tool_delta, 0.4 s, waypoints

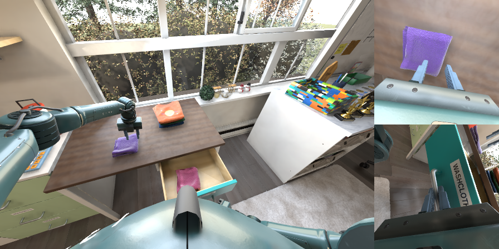R 86 696 168, -78 45 45, -17 -83 53, 12. L -304 528 462, -14 99 -5, 95 15 29, 44. Base. Head 0 43. Camera 1378, 0 68 73, 100 0 0

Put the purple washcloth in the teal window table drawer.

R503497500500501502488 L503496503500500500500 B500500500
